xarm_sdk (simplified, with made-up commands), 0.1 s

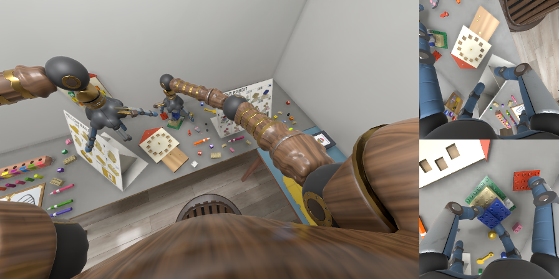R 773 107 69, 0 3 -100, 88 -47 -1, 40, tips 0 -30 177, 115 0 177, 0 30 177, -121 0 175. L 484 290 343, 0 0 -100, -89 -46 0, 39, tips 0 29 179, 146 0 158, 0 -30 179, -144 0 159. Base. Camera 99 -9 858, 49 -9 -87, -18 -98 0
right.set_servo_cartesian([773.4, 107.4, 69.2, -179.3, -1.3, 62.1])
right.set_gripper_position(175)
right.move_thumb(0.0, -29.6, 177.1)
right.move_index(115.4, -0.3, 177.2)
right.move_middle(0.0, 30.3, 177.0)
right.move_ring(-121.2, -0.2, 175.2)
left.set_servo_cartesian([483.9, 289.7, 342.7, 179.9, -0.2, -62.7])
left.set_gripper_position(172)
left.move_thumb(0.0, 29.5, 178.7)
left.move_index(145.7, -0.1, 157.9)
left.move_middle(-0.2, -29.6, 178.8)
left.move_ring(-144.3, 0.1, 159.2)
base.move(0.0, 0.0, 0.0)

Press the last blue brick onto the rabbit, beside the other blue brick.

right.set_servo_cartesian([773.0, 106.8, 70.4, -179.4, -1.0, 62.1])
right.set_gripper_position(111)
right.move_thumb(0.0, -4.1, 162.0)
right.move_index(115.3, -0.3, 177.3)
right.move_middle(0.2, -6.4, 154.7)
right.move_ring(-120.9, -0.1, 175.4)
left.set_servo_cartesian([485.4, 290.1, 342.3, 179.9, -0.1, -62.7])
left.move_thumb(0.0, 28.8, 179.1)
left.move_index(145.9, -0.1, 158.2)
left.move_middle(-0.2, -29.8, 178.8)
left.move_ring(-146.7, 0.0, 156.8)
base.move(0.0, 0.1, 0.0)
